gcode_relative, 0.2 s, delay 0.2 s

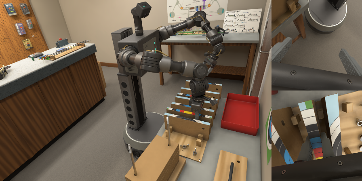R 593 -373 118, 0 0 -100, 0 -100 0, 20. L 501 216 124, -44 -30 -85, -57 82 0, 110. Base. Camera 761 -1162 785, -51 70 -50, 85 51 -14

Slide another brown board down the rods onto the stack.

T1 G91 G1 X0.0 Y0.1 Z53.2 A0.6 B0.0 C-0.2 S0.0
